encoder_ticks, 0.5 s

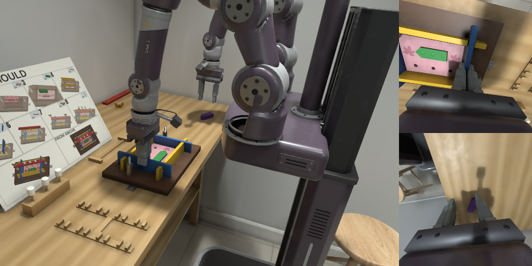R joints 20 5 34 124 0 18 70, 301 -274 117, 0 0 -100, 100 1 0, 46. L joints -5 21 35 115 2 10 2, 348 164 54, 0 -1 -100, 0 100 -1, 8. Torso joints 686. Base. Camera 5 811 494, 25 -87 -43, -94 -32 9
2270,2104,2435,3453,2051,2250,2841,46,1997,2285,2444,3351,2075,2158,2069,8,686,0,0,2048

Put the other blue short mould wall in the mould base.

2270,2104,2435,3453,2051,2250,2840,46,1990,2297,2444,3346,2044,2156,2107,0,686,0,0,2048
